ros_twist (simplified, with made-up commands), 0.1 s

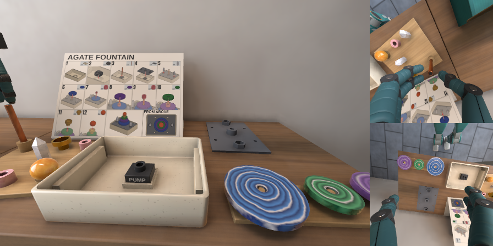R 396 -189 349, 0 0 -100, 0 100 0, 126, tips 0 -75 146, 12 74 147, -12 74 147. L 578 356 153, 0 -1 -100, 66 75 -1, 28, tips 0 23 145, 12 -23 146, -12 -22 146. Base. Head -9 21. Camera 195 -14 210, 93 -14 -35, -15 -99 0

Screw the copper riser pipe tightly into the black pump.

right_twist: {linear: {x: 0.000, y: 0.000, z: 0.000}, angular: {x: 0.00, y: 0.00, z: 0.00}}
right_gripper: {position: 0.126}
right_thumb: {thumb_x: 0.000, thumb_y: 0.000, thumb_z: 0.000}
right_index: {index_x: 0.000, index_y: 0.000, index_z: 0.000}
right_middle: {middle_x: 0.000, middle_y: 0.000, middle_z: 0.000}
left_twist: {linear: {x: 0.004, y: 0.000, z: -0.064}, angular: {x: 0.00, y: 0.00, z: 0.00}}
left_gripper: {position: 0.025}
left_thumb: {thumb_x: 0.000, thumb_y: -0.013, thumb_z: -0.003}
left_index: {index_x: 0.000, index_y: 0.000, index_z: 0.000}
left_middle: {middle_x: 0.000, middle_y: 0.000, middle_z: 0.000}
cmd_vel: {linear: {x: 0.000, y: 0.000}, angular: {z: 0.00}}
head: {pan: 0.00, tilt: 0.00}
